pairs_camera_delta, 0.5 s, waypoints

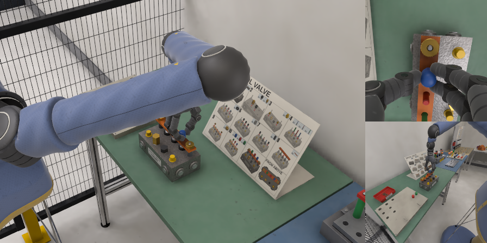R 2 38 1622, 0 77 63, -83 36 -43, 10, tips 0 -17 175, 15 16 177, -15 16 178. Base. Camera 1174, 0 -78 -63

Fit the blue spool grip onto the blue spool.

position x=+0 y=-4 z=-3 rotation rx=+0.0 ry=+0.1 rz=-0.1 grip=-10 thumb thumb_x=+0 thumb_y=+2 thumb_z=-1 index index_x=+0 index_y=-2 index_z=+0 middle middle_x=+0 middle_y=-2 middle_z=+0 | base forward=+0 left=+0 turn_left=+0.0
